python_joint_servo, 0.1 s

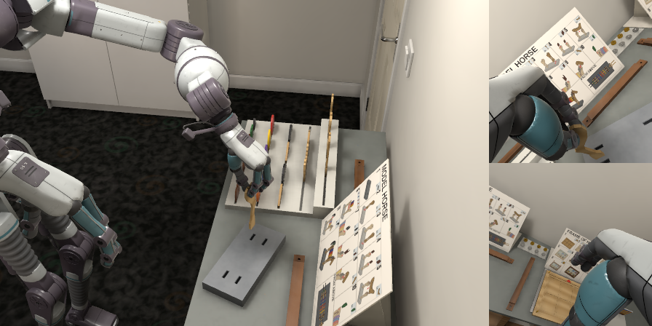R joints 79 78 -41 110 78 -86 28, 600 -479 531, 0 0 -100, 100 0 0, 119, tips 21 -14 152, 30 130 154, 6 130 155. L joints 70 34 -66 103 37 -76 52, 730 33 213, 3 -1 -100, -98 20 -3, 0, tips 21 -47 152, 33 -66 154, 8 -67 153. Torso joints 559. Base. Camera 1032 -919 1152, -24 72 -65, 95 30 -2
right.servo_j([1.382, 1.359, -0.717, 1.920, 1.359, -1.505, 0.484])
right.gripper.move(0.119)
right.move_thumb(0.021, -0.014, 0.152)
right.move_index(0.030, 0.130, 0.154)
right.move_middle(0.006, 0.130, 0.155)
left.servo_j([1.214, 0.588, -1.156, 1.804, 0.651, -1.328, 0.903])
left.gripper.move(0.000)
left.move_thumb(0.021, -0.047, 0.152)
left.move_index(0.033, -0.066, 0.154)
left.move_middle(0.008, -0.067, 0.153)
torso.move(0.559)
base.move(0.000, 0.000, 0.000)

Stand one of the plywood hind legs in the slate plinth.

right.servo_j([1.383, 1.359, -0.717, 1.921, 1.360, -1.505, 0.485])
left.servo_j([1.194, 0.585, -1.167, 1.796, 0.630, -1.304, 0.912])
left.move_thumb(0.025, -0.073, 0.141)
left.move_index(0.030, -0.052, 0.148)
left.move_middle(0.008, -0.055, 0.147)
